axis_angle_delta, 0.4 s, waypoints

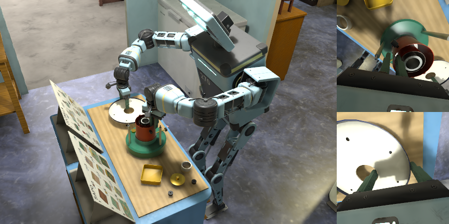R 480 -333 62, -1 1 -100, 0 -100 -1, 90. L 454 45 177, 0 0 -100, 53 -85 0, 15. Base. Camera 937 1118 1247, -36 -68 -64, -89 45 2

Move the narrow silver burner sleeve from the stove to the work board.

right position: 0.0 0.0 0.0; gripper: 10.5
left position: 0.0 0.0 0.0; gripper: 0.0
